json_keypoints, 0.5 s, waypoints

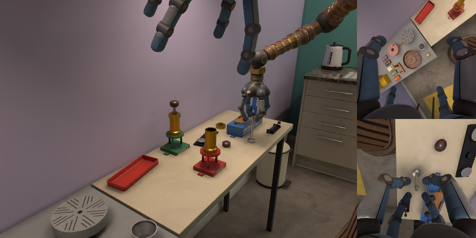R 456 -351 140, 0 0 -100, 67 -74 0, 48, tips 0 -33 179, 35 0 179, 0 34 179, -34 0 179. L 397 471 586, 43 -4 -90, -7 -100 1, 195, tips 0 110 179, 110 0 179, 0 -110 179, -110 0 179. Base. Camera 169 958 627, 44 -82 -36, -88 -47 -1
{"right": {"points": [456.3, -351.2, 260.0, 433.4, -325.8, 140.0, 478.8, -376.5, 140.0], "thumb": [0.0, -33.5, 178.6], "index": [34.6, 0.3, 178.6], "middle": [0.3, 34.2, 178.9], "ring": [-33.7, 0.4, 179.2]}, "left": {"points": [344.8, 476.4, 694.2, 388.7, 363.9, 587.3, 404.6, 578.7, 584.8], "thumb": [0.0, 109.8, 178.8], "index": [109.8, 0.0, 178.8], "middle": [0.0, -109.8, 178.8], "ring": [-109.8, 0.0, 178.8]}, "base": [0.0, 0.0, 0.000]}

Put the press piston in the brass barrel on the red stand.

{"right": {"points": [456.0, -351.0, 242.4, 444.0, -337.6, 122.4, 468.1, -364.4, 122.4], "thumb": [0.0, -17.1, 172.0], "index": [10.8, 0.3, 168.6], "middle": [0.3, 10.6, 168.4], "ring": [-10.6, 0.3, 168.8]}, "left": {"points": [344.9, 476.5, 694.1, 388.9, 363.9, 587.3, 404.8, 578.7, 584.7], "ring": [-109.9, 0.0, 178.8]}}
